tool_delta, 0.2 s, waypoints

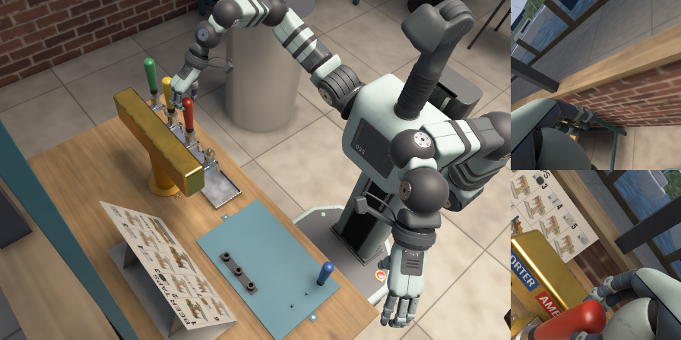R -135 860 833, 1 100 0, -73 1 -69, 24, tips 12 21 104, 20 58 105, 5 57 105, -8 35 48. L 270 695 247, -1 100 0, 8 1 100, 81, tips 13 10 103, 18 -89 104, 3 -89 105, -11 -90 102. Base. Camera 1237, 5 81 58, 100 -7 0

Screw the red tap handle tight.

R500501499499501558485t504524492i498488496m500490496r500500500 L500500500500500500500 B500500500
